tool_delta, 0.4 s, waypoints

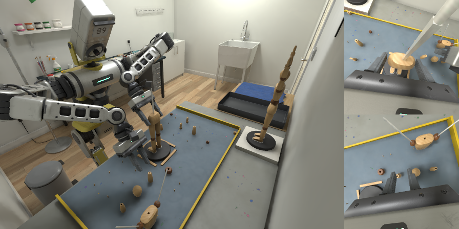R -117 500 419, 41 87 -29, -58 0 -81, 30. L -87 427 614, 55 74 -39, -58 0 -81, 75. Base. Camera 643, -1 55 83, 100 2 0

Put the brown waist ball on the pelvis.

R497485514507500488518 L500498466 B500500500
